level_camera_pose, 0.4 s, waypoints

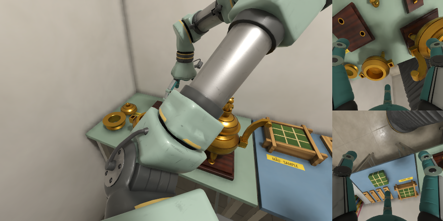R 419 231 1, 0 100 0, -28 0 96, 142, tips 0 -82 147, 71 41 147, -71 41 147. L 65 295 486, 0 100 0, 94 -1 -35, 142, tips 0 94 140, 81 -46 140, -81 -46 140. Base. Head 74 37. Camera 519, 0 60 80, 100 0 0
R605558250500600500472500596142t500500500i500500500m500500500 L516574372500600500594499465142t500500500i500500500m500500500 B500500500 E500500

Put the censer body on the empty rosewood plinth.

L481590362500600500599500510142
